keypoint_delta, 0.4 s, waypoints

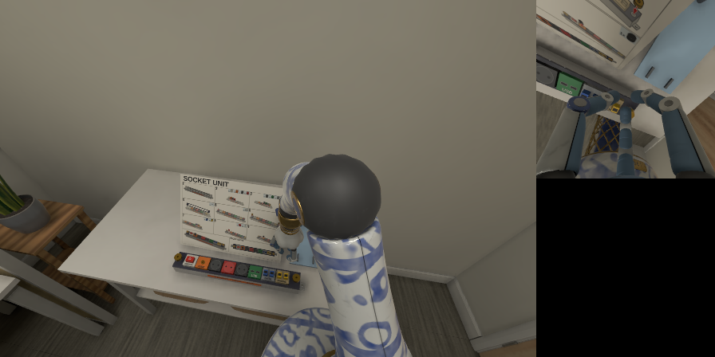R 65 691 365, 0 100 0, 98 0 -19, 19, tips 0 -18 147, 15 9 146, -15 9 146. Base. Camera 811, 0 69 73, 100 0 0

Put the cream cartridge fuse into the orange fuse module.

R592504555496500501505500499t500500500i500500500m500500500 B500500500
